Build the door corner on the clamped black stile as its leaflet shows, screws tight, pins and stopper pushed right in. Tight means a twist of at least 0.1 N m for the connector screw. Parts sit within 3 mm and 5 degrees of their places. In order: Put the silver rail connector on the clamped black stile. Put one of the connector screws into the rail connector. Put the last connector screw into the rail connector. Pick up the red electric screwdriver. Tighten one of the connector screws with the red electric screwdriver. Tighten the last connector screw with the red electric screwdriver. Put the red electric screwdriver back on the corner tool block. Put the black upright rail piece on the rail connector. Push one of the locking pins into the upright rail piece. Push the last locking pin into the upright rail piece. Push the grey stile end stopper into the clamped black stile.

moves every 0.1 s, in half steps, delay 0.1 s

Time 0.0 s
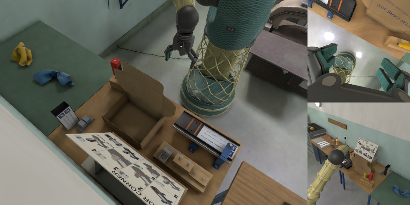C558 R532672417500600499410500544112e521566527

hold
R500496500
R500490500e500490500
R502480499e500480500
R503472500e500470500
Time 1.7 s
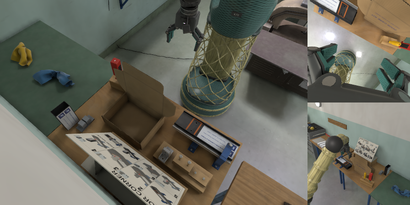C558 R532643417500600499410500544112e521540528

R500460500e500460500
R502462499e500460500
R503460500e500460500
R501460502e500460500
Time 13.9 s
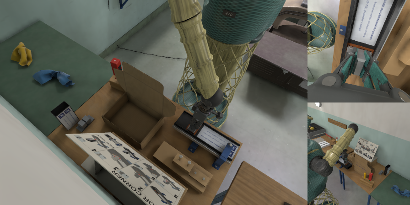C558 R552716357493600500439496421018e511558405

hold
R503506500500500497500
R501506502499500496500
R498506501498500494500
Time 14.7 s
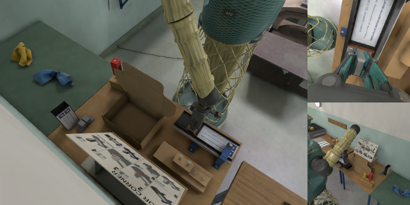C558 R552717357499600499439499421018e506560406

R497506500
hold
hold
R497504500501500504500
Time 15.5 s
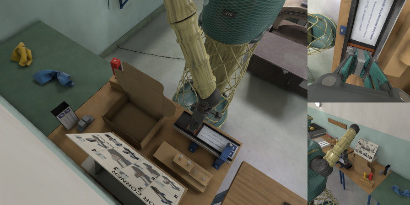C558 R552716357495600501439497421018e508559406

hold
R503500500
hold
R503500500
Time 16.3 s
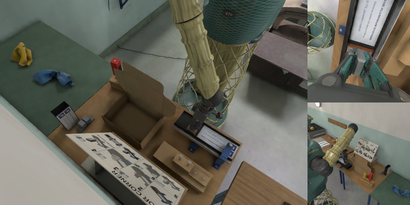C558 R552717356493600499440495420018e512558404

R500502503501500492500
R498502501
R498502501501500494500
hold
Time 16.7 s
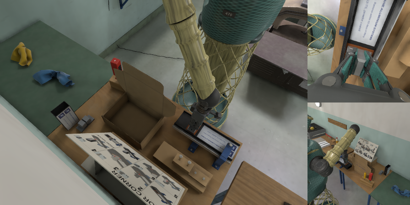C558 R552717356497600500440498420018e508560406

hold
hold
R500502500501500502513
hold
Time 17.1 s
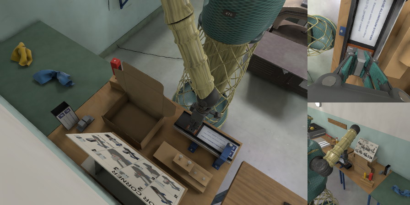C558 R552717356498600499440498420018e506560406

R500502500502500499500
hold
R498492501
R501476502
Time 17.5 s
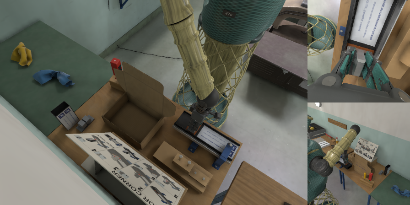C558 R552717356498600500440499420031e506561406

R502456496e488474517
R503436488e482466525
R506434469e483474521
R512448447e492498506
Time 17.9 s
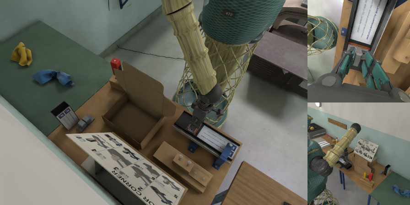C558 R552706355498600499440498420031e504555409

R516470423
R520492407502500499500
R520508400500500497500
R517520399e518570462
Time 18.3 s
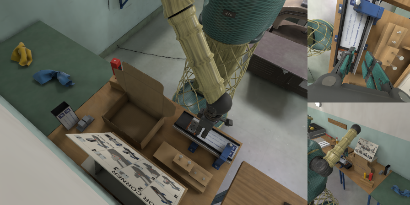C558 R556701337499600501439500420031e504559408

R514528402
R512534403
R512538403
R509544406
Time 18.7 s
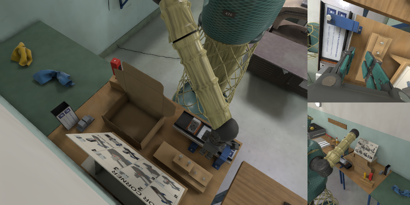C558 R558707316500600501439501421031e509575399

R506544408497500500500e536594468
R505542414e542592472
R504536428
R504526448
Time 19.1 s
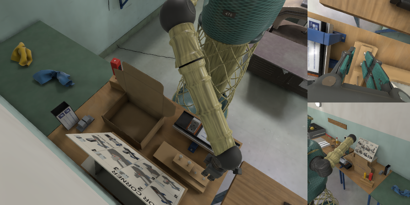C558 R559716296500600501439501421031e519595392

R505514471
R501506489
hold
hold
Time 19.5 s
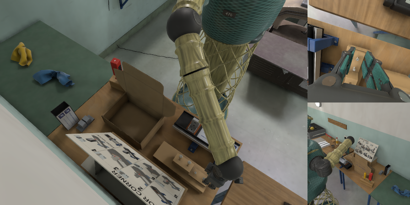C558 R560719291500600500439500421031e524603390

R500500500500498500500
hold
hold
R500504500
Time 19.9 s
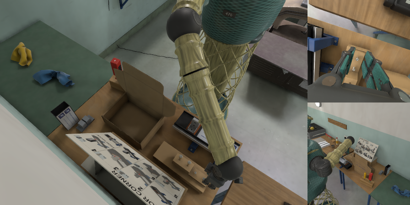C558 R560719291500600501440500420031e524603390

R498512501
R498522501
R497526500
R497526500
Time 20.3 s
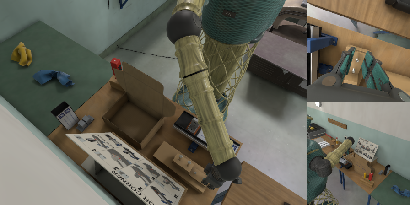C558 R559723291500600501440501420031e525605390

R498526501
R501520502
R500510500
R500502500
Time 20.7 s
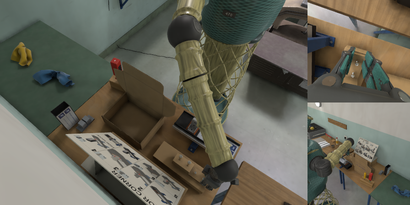C558 R559728291500600501440501420031e526609389

hold
R500500500498500501469
hold
hold
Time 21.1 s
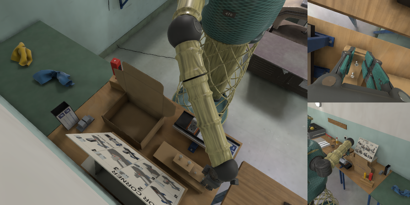C558 R559728291500600500440500420027e526609389

hold
hold
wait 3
R501492502
R501482502
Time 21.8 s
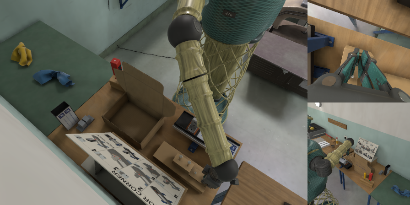C558 R559728291499600500440500420009e526609389

R501468504500498500500e485478504
R503458510502494499500
R507450528502484499500
R515444547502474499500
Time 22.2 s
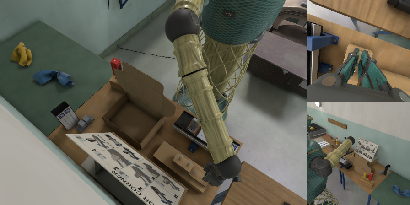C558 R559721293500600500443500418009e523604390

R522442569502462499500
R525442585502450499500e454418526
R528446596502444499500e451422532
R529452600502444499500e457430532
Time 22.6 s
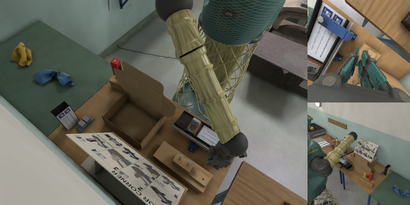C558 R564708309500600499472499404009e515586395

R530460604502442499500e461440531
R531468609503442500500e464446532
R529478613504442499500
R523490615504442499500
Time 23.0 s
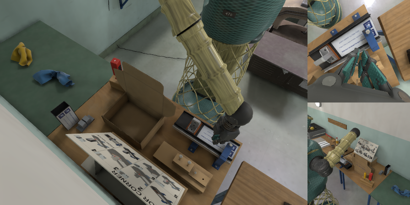C558 R572699335500600499520499402009e505568403

R510502612502442499500e466474527
R494510607502442499500e458486528
R472526596503444500500e450500527
R454538580503446500500
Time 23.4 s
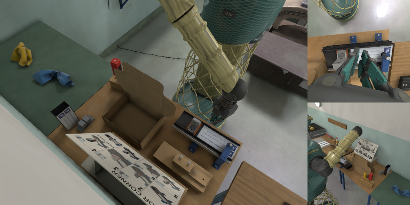C558 R570702358500600499559499420009e497564409

R449544558502454499500
R453544537502468499500
R468538518503480500500
R481526505501490502500
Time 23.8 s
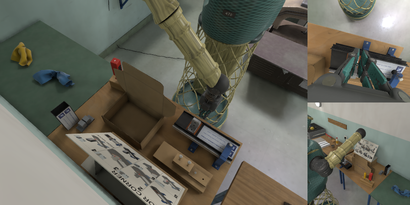C558 R561710367501600500578499437009e490567412

R493512501
R498504501
hold
hold
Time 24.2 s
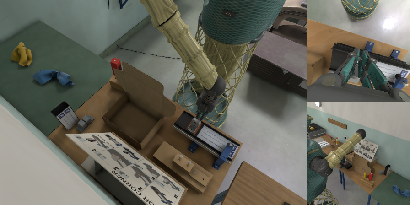C558 R560713367500600500579500439009e489569412

hold
R498504497e493510501
R496510495
R495516494
R494518492
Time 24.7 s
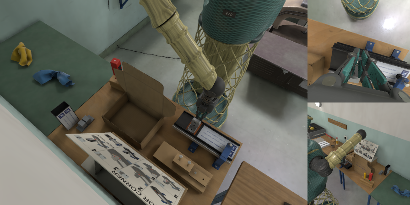C558 R559714366500600500579500439009e488571412

R496516495
R499514498
R500512500
R500508500
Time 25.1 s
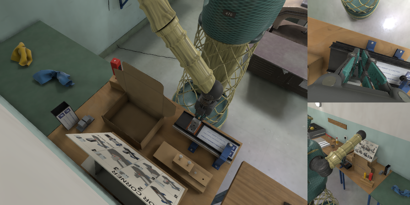C558 R558717365500600500579500439009e488573411

hold
hold
hold
R501500502500498500510
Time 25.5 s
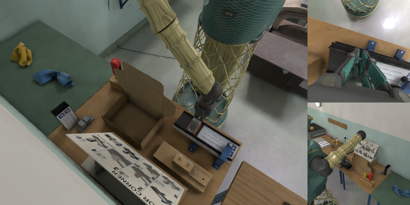C558 R558718365500600500579500439009e489574411

R501500502500498500508
R502500499
hold
hold
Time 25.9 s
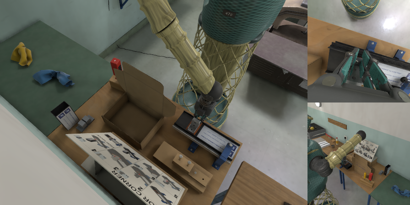C558 R558719365500600500580500440016e489574410

hold
hold
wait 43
R500496500
R500488500
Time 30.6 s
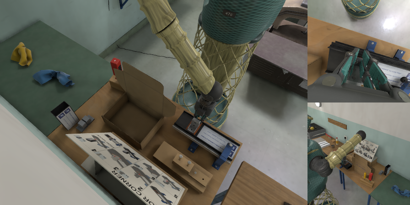C558 R558719365500600500580500440016e489574410

R504474502
R505460503500502500500e493476513
R513448497500508500500e494470515
R522440485500516500500e507464509
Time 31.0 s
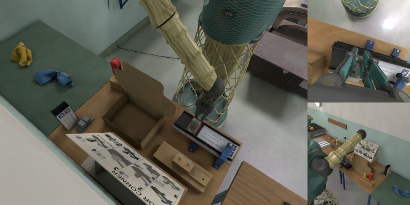C558 R559712365500600500579500439018e488570412

R531438468500528500513e521464501
R537442447500540500500e535472490
R538454429500548500500e541486480
R531468414500552500500e543502473
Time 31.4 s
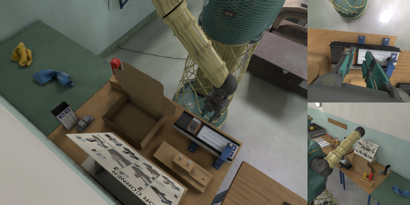C558 R566699357500600500562500421031e492563412

R521484401500554500500e543518468
R510496394500556500500e545524467
R501508392498556501500e544534465
R494518393498556501500
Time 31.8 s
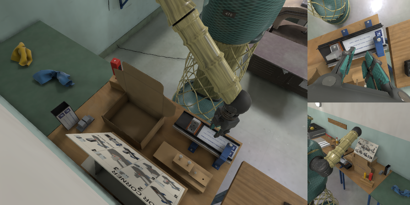C558 R570696335501600501524500403031e502566406

R483530398498556501500
R469542407498554501500
R458552416497554500500e522568473
R450560425497556500500e515570478
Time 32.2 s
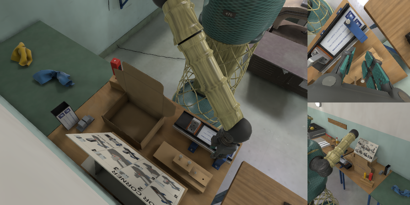C558 R565703313500600501482501402031e511577398

R446562438497552502500e515568480
R452556449497544502500e514558486
R460546460497536502500
R473528473498524501500
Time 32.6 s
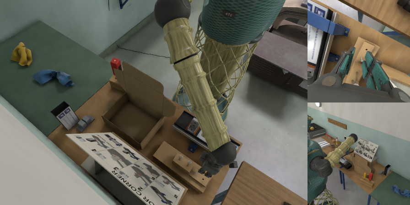C558 R554716300501600501447501415031e514592394

R483516485498512501500
R492508496
R498502501498502501500
hold
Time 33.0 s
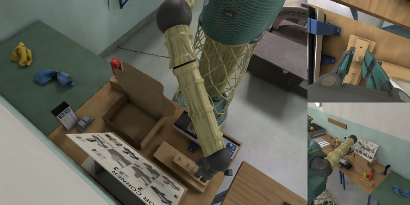C558 R551719297500600500440500420031e516597393

hold
hold
R497506500
R497512500
R496522501
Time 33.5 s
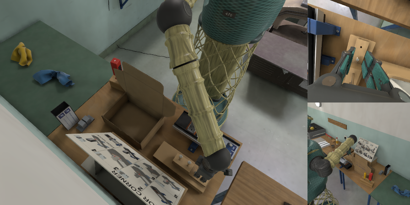C558 R551719297500600500440500420031e516597393

R496528501
R496530501
R497528500
R500518500
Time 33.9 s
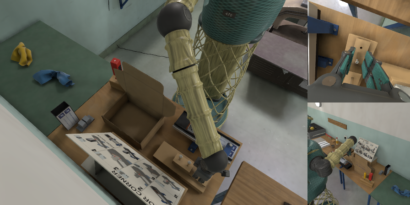C558 R550725298500600500440500420031e516601392

R501510502
R500504500
R500502500
hold
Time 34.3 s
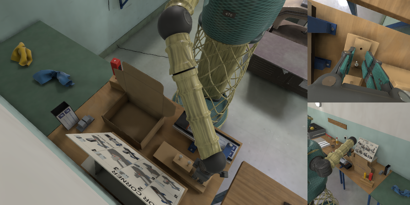C558 R550728297500600500440500420031e517603392

R501500502499500498469
hold
R500498500500500500500
R500500500
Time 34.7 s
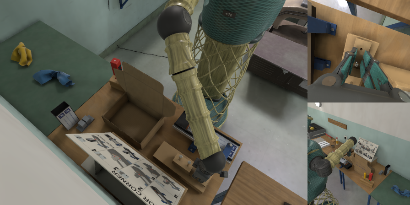C558 R550728298501600500440500420010e516603392

hold
hold
hold
R500492500
R500482500
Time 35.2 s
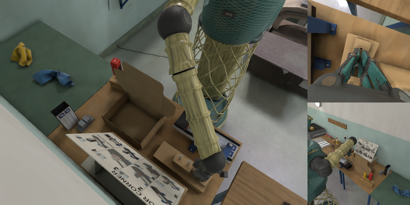C558 R550728298500600500440500420009e517603392

R501470502500502500500e493478503
R505464506500506500500e491472505
R510460510500516500500e497460505
R518462519500528500500e501454504
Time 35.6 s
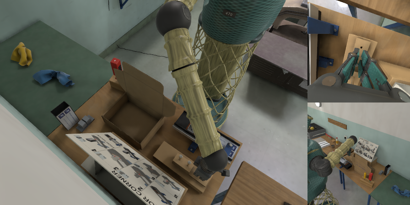C558 R551722298500600499438500421009e515598393

R521466527501540502500e507448505
R524476537503550500500
R520480541502554499500
R512482544500556500500
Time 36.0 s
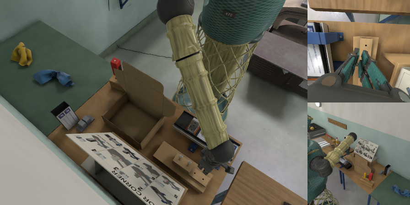C558 R555715304500600499418500442009e517587394

R502482547500558500500
R494484551502558499500e503444513
R490484554502556499500e500446516
R485486555503556500500e505444516
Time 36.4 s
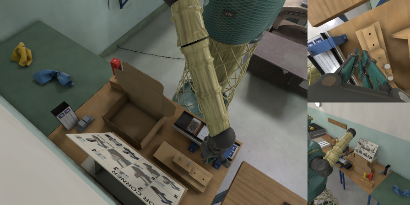C558 R556712314500600499402500482009e519574396

R476488560503558500500e507444518
R471490567500558500500e506440521
R463494576500556500500e506440523
R458498579503552500500e505448522
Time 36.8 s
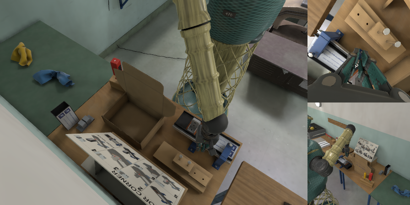C558 R552709327500600499403501526009e520561400

R465506571503544500500e505462516
R475512558501532502500e509474511
R487516541501520502500e510488503
R496514524500510500500e509498498
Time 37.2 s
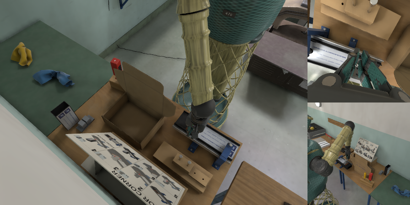C558 R544710343500600499417500556009e522551404

R500510510500504500500
hold
R500500500
hold
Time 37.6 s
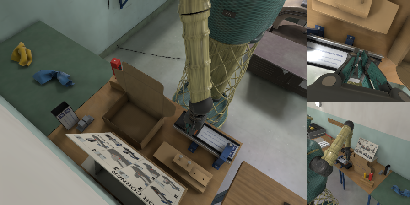C558 R544713346500600499420500560009e523551404

hold
R502504503
R502510506
R503516507
R503518507
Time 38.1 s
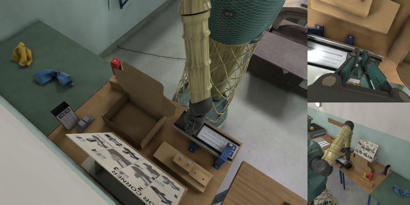C558 R544714347500600500420500560009e524552403

R502516503
R500514500
R500512500
R501508502
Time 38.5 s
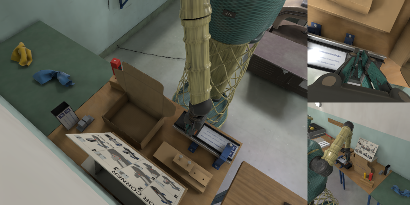C558 R544717347500600500420500560009e525554402

hold
R500500500
hold
hold
R500500500500500500510
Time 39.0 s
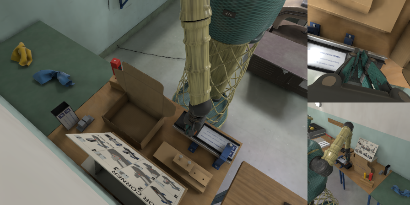C558 R544719347500600499420500560009e525555401

R501500502500500500508
hold
hold
R500500500
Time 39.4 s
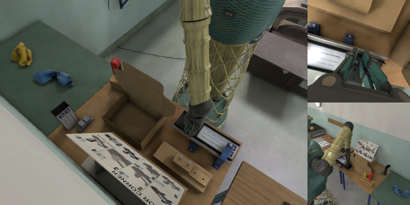C558 R544719348500600499420500560017e525555401

R500492500
R500482500
R499464498
R498448497
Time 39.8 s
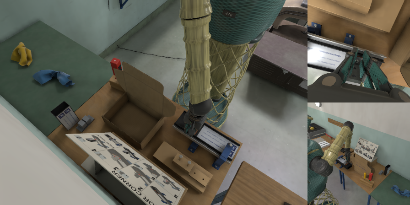C558 R544716348500600500420500560018e525553402

R503430500
R510418510502498499540e487440538
R517412525502498499540e491432546
R522412534500498500540e499428550
